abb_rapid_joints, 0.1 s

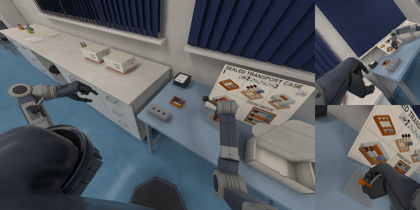R joints -1 34 -11 83 -16 -86 36, 595 -190 39, 1 0 -100, 89 -46 1, 8, tips 15 34 124, 23 57 125, 6 57 125, -10 40 64, -21 39 58. L joints 87 51 -25 69 105 -111 -68, 363 491 206, 44 -45 -78, -54 56 -62, 23, tips 15 -20 124, 15 -73 125, 6 -43 74, -10 -41 66, -21 -39 60. Torso joints 587. Base. Head 20 48. Camera 107 29 596, 62 23 -75, 35 -94 0
T_ROB_R: MoveAbsJ [-0.6,33.6,-11.1,83.0,-16.4,-85.9,35.7], vmax, fine, tool0;
T_ROB_R: g_MoveTo 8.5;
T_ROB_R: Set_thumb [15.2,33.9,123.8];
T_ROB_R: Set_index [23.5,57.4,125.3];
T_ROB_R: Set_middle [5.8,57.4,124.9];
T_ROB_R: Set_ring [-10.1,40.2,63.9];
T_ROB_R: Set_little [-21.1,39.2,57.8];
T_ROB_L: MoveAbsJ [86.9,50.6,-25.3,69.4,104.8,-110.5,-68.0], vmax, fine, tool0;
T_ROB_L: g_MoveTo 23.0;
T_ROB_L: Set_thumb [15.1,-20.4,124.4];
T_ROB_L: Set_index [15.1,-73.3,125.4];
T_ROB_L: Set_middle [6.2,-43.4,74.0];
T_ROB_L: Set_ring [-9.7,-40.6,66.4];
T_ROB_L: Set_little [-21.2,-39.1,59.8];
Set_torso [586.8];
Set_base [0.0,0.0,0.0];
Set_head [20.2,48.5];

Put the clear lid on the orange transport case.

T_ROB_R: MoveAbsJ [-0.7,34.6,-11.0,83.6,-16.3,-87.4,35.2], vmax, fine, tool0;
T_ROB_R: g_MoveTo 0.0;
T_ROB_R: Set_thumb [18.1,60.2,112.4];
T_ROB_R: Set_index [20.5,42.2,119.4];
T_ROB_R: Set_middle [5.2,45.0,118.6];
T_ROB_R: Set_ring [-10.1,40.2,60.9];
T_ROB_R: Set_little [-20.6,39.2,56.2];
T_ROB_L: g_MoveTo 23.2;
T_ROB_L: Set_thumb [15.2,-20.1,124.4];
T_ROB_L: Set_index [14.6,-73.3,125.3];
T_ROB_L: Set_middle [6.2,-44.1,74.1];
T_ROB_L: Set_ring [-9.7,-40.6,66.5];
T_ROB_L: Set_little [-20.6,-39.1,59.4];
Set_base [-0.1,0.0,0.0];
